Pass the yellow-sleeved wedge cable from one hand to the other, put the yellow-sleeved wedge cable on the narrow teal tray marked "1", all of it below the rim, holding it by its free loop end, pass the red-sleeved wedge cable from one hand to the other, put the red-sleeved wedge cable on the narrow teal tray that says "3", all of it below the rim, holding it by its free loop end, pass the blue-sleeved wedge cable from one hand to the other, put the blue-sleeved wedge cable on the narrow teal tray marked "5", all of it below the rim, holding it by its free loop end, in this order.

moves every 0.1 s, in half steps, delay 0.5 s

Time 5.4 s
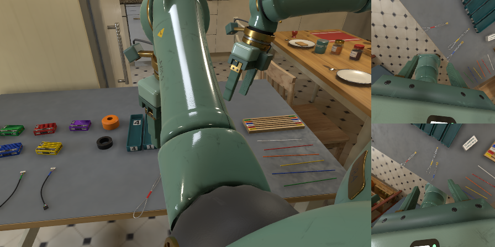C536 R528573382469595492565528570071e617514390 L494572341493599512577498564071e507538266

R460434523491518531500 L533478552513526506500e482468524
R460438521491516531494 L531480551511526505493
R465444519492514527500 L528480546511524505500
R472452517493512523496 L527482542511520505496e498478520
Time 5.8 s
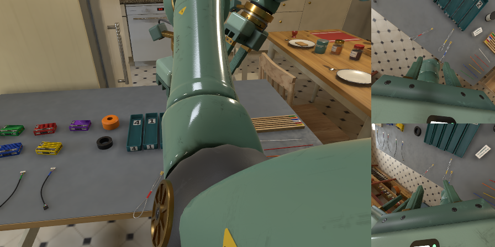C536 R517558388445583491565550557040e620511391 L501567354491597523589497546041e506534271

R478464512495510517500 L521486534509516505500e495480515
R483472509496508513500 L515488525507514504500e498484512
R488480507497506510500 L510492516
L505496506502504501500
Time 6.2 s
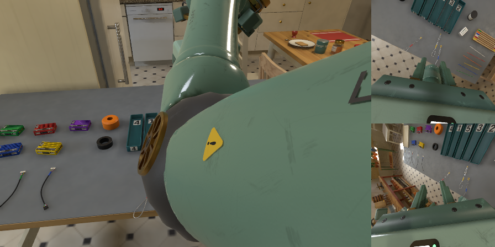C536 R509545393428570494560566546030e621510391 L507563365492594532596499529030e504528277

hold
L501498498
hold
R501502498 L501502498
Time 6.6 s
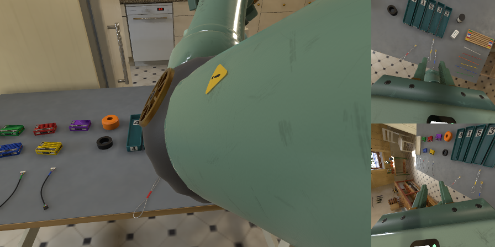C536 R506540394423563496556572541030e621511391 L510561370492593536598500521030e504524280

R501508498e502508501 L500508500e487502500
R501518498e501514502 L500518500e481508501
R500526500e501522504 L498528499e485520500
R500532500e501528504 L500534500e494534500
R500542500e501536502 L501542498e498544501
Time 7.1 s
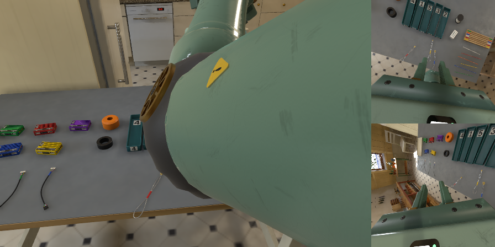C536 R506540395422563496556572541030e621511391 L510561370492593537598500521030e504524280

R501550498e499542502 L502548499e500548500
R501554498e500542500 L500552500e500548500
R501548498e499540502 L500548500e498546499
R500540500e501538504 L501542498e498544501
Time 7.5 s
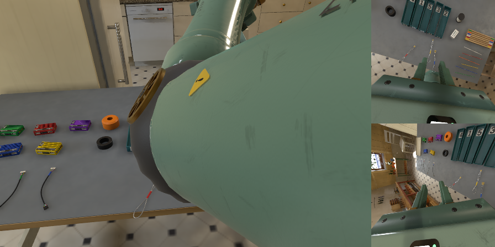C536 R506545395423563496556572541030e621515392 L510566370492593537598500521030e501528280

R500540500e499536504 L501540498e498544501
R500542500e499536504 L500542500e498544501
R500544500e499538504 L500544500e498546501
R500540500e499540504 L500540500e498546501
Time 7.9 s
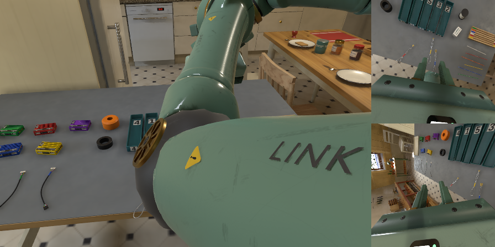C536 R506557394422563496556572541030e621524392 L510578370492593536598500521030e501538280

R501540498e499538504 L501540498e498546501
R501540498e501536504 L501540498e496544501
R501540498e499536504 L501540498e496544501
R500538500e499536504 L500538500e497544503
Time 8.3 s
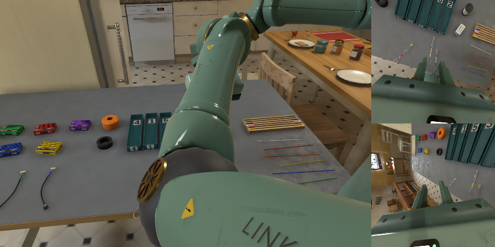C536 R506566395422563496556572541030e621532393 L510587370492593537598500521030e501548280

R500542500e499538504 L500542500e497546503
R500542500e499536504 L500542500e495546503
R501542498e499536504 L500542500e495546503
R501538498e499536504 L501538498e495546503
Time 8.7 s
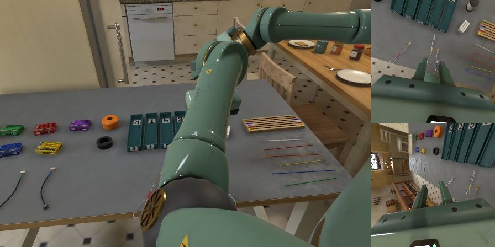C536 R506574394422563496556572541030e621540393 L510595370492593537598500521030e500558280

R501540498e499536504 L501540498e495546503
R500540500e498534506 L500540500e495546503
R500542500e498534506 L500542500e495548503
R500542500e498536506 L500542500e495548503
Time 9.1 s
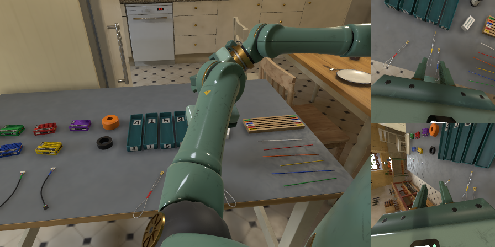C536 R506583395422563496556572541030e621548394 L510604370492593537598500521030e499567281

R501540498e498534506 L501540498e495548503
R501538498e500532506 L501538498e495548503
R501538498e498532506 L500538500e495548503
R501540498e498532506 L500540500e494548505
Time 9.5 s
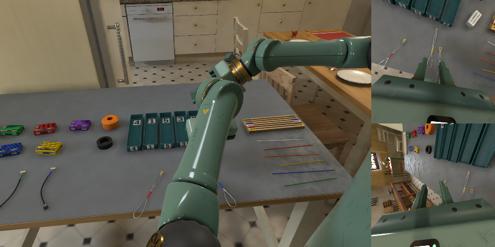C536 R506592395422563496556572541030e621555395 L510613370492593537598500521030e498577281

R500538500e500530508 L500538500e494548505
R500530500e500526508 L501532498e494548507
R501520498e500520506 L501522498e494538505
R501512498e501510504 L500512500e497522503
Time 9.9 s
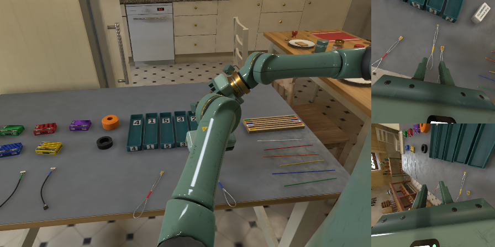C536 R506601395422563496556572541030e621563397 L511622370492593537598500521030e497588282

hold
L502500499
hold
hold
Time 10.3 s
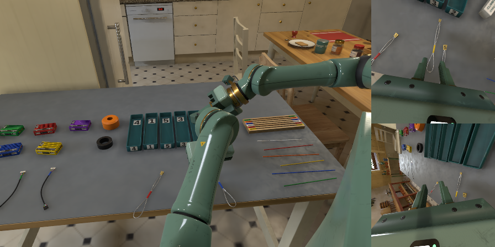C536 R506608395422563496556572541030e621568398 L510630370492593537598500521030e496598283

hold
L496516513500498500495
L493530525500498500493
L493534523
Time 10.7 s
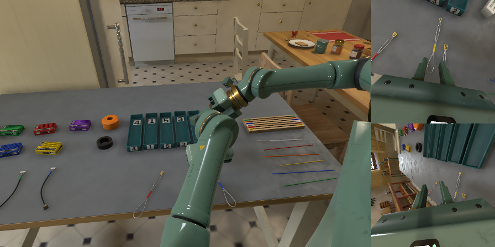C536 R506609394422563496556572541030e621568398 L511630370492593537598500521030e496598283

L496530513
L498524506
L499520502
L500518500
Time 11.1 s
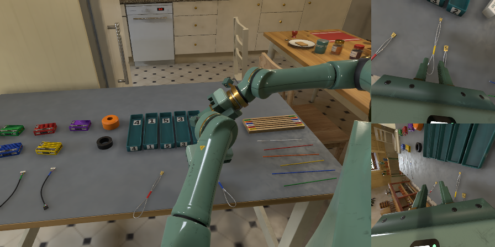C536 R506609394422563496556572541030e621568398 L510633372492593536598500522023e496597284

L500514500
L501508498
hold
hold
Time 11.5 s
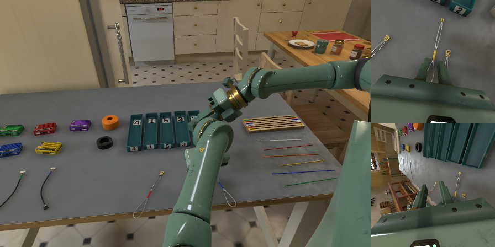C536 R506609394422563496556572541030e621568398 L509639374492593536598500521023e497597285

L501506498501498498494
L501504498498498499500
L500504492492502498500
L501504484487506496500
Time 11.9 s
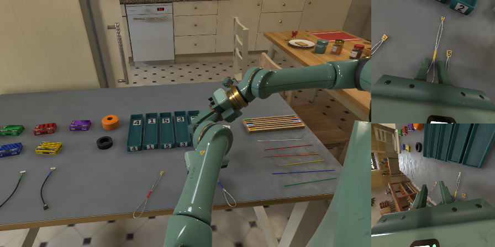C536 R506609394422563496556572541030e621568398 L509640375492593537598500521023e497597285

L500504473482508497500
L497504468478508498500
R501498498 L495504467476508497500
L495504467478508496500
L497504470480508496497e494488507
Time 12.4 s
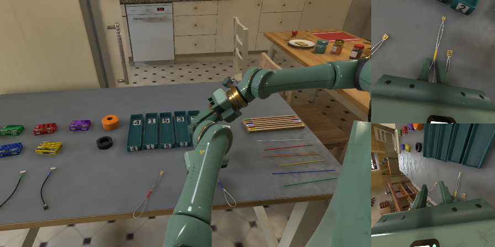C536 R506609395422563496556572541030e621568398 L509640374493594534598500521017e497597285

L495504474482506499500e489484507
L496504478486506498500e489486507
L497506482488504498500e493490504
L498506487492502500500e497494503
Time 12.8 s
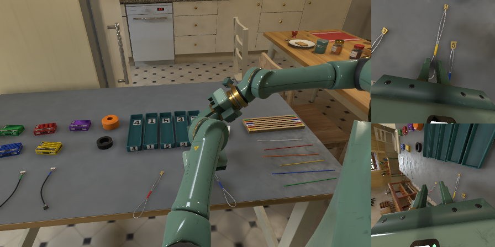C536 R506609395422563496556572541030e621568398 L509640368497598521599500515017e498596286

hold
hold
hold
hold
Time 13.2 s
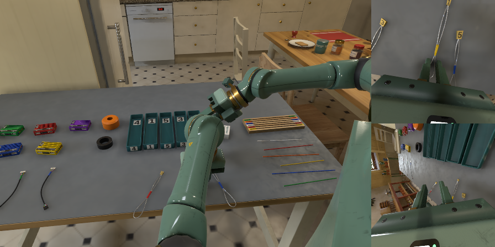C536 R506609395422563496556572541030e621568398 L508640364499600510600500510014e496593288

L499504496
L499504496498500499495
hold
L499502496498498499495
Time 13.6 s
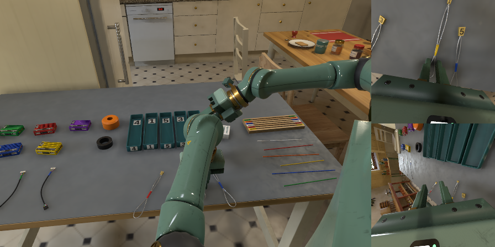C536 R506609395422563496556572541030e621568398 L508641363499600508600500509014e496592288

L501502498500498500497
L501502498
L501502498500500500497
hold
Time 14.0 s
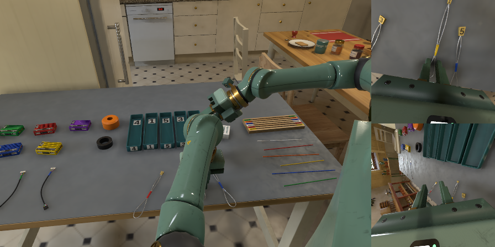C536 R506609395422563496556572541030e621568398 L508641363499600507600500509011e496592288

hold
L501500498501498498500
L501484498503494490497
R497500495 L501464498505490483500
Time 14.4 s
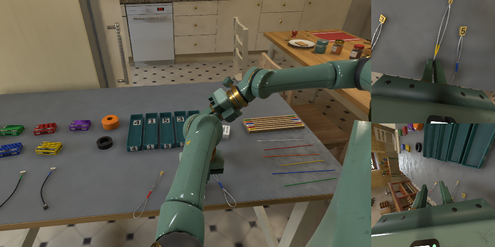C536 R506609394422563496556572541030e621568398 L508641363499600507600500510003e496592288

R485498479502500499500 L500446500509488478500
R472498460503500497500 L496442501510484474500
R467498450503500497500 L484444499511482470500
R466500448503500497500 L473450498511482470504
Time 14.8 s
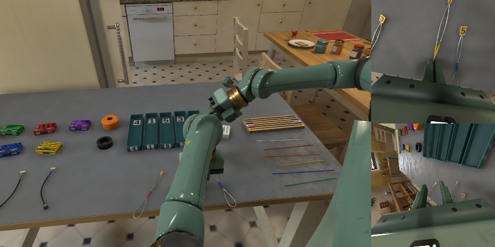C536 R506609395422563496556572541030e621568398 L508640362500600507599499511001e495593287

R466498448504500495500 L459462496511482470490
R466498448 L447470497511482470500
R466498448503500497500 L437476496511482470500
R466498448504500495500 L434478497511482470500
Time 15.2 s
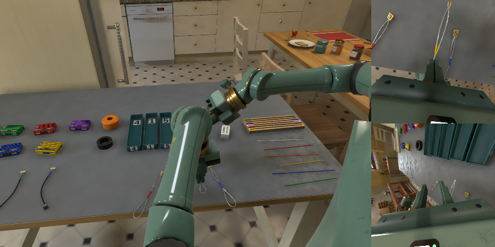C536 R502609389423564496557571542030e615576398 L507629362516598515596481520001e489593284

R466498448 L432480496511482470500
R466498448503500497500 L432480496511482470500
R466500448503500497500 L432480496512482472500
R466498448504500495500 L436480498512484474500
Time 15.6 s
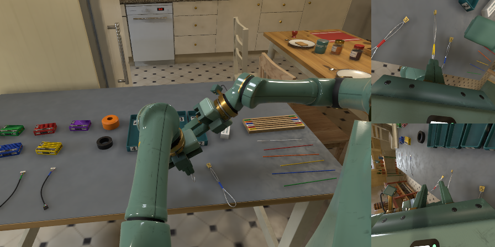C536 R495609378425566498559568543030e603586397 L497622362535590526586458530000e482594278

R467498448 L447482497509486478500
R470498453503500497500 L457486498508488481500
R476500461 L467488498507490485500
R482500470501500496500 L477490499503494489500
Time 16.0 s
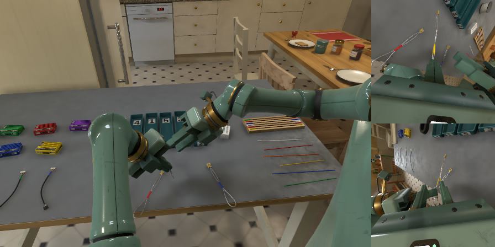C536 R487609367427569499561565545030e589593394 L482617361549578539570438536000e477594273

R491498483501500498500 L488494498
R496498493 L496498499500498500500
hold
hold
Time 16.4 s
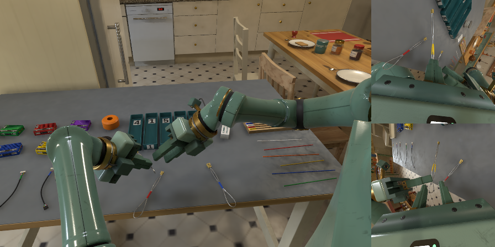C536 R480609357429571501563562547030e577597389 L471614360556567549555426538000e474593271

hold
hold
hold
R494502498492500493500
